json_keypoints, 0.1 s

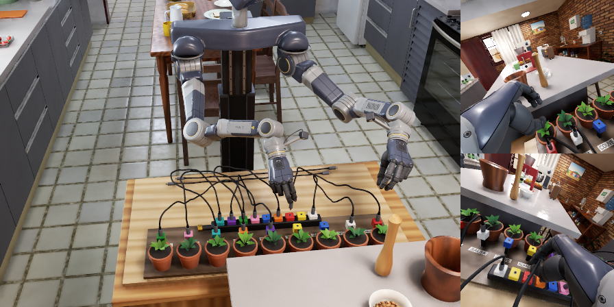R 664 101 144, 23 25 -94, 97 -16 20, 0, tips 15 39 124, 23 49 125, 7 56 126, -10 42 58, -22 41 52. L 754 352 251, 32 -39 -86, -93 3 -36, 26, tips 15 -27 124, 23 -68 125, 6 -69 125, -10 -40 65, -21 -39 59. Base. Camera 1816 -194 1125, -82 7 -56, 9 100 -2
{"right": {"points": [636.4, 71.1, 256.7, 654.5, 102.7, 142.0, 673.8, 99.5, 145.9], "thumb": [15.3, 39.2, 124.2], "index": [23.2, 49.1, 124.5], "middle": [6.6, 55.8, 125.9], "ring": [-10.0, 42.0, 57.5], "little": [-21.7, 41.1, 52.0]}, "left": {"points": [715.9, 399.0, 354.7, 732.4, 352.6, 242.8, 775.7, 351.0, 259.5], "thumb": [15.0, -26.7, 124.0], "index": [23.5, -67.6, 125.0], "middle": [6.4, -68.6, 124.6], "ring": [-10.0, -40.2, 65.4], "little": [-21.4, -39.1, 59.0]}, "base": [0.0, 0.0, 0.000]}

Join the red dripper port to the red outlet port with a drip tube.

{"right": {"points": [635.8, 70.8, 248.7, 654.0, 102.9, 134.1, 673.3, 99.4, 137.9], "thumb": [15.3, 46.7, 121.6], "index": [22.8, 47.7, 124.0], "middle": [5.9, 51.6, 123.9], "ring": [-10.1, 42.3, 57.7], "little": [-21.4, 41.2, 51.9]}, "left": {"points": [715.1, 398.3, 343.1, 736.7, 337.6, 239.5, 776.7, 335.9, 258.2], "thumb": [15.0, -27.0, 123.9], "index": [23.8, -66.7, 125.4], "middle": [6.2, -67.5, 124.6], "ring": [-10.1, -40.2, 65.9], "little": [-20.7, -39.3, 59.2]}, "base": [0.0, 0.1, 0.000]}
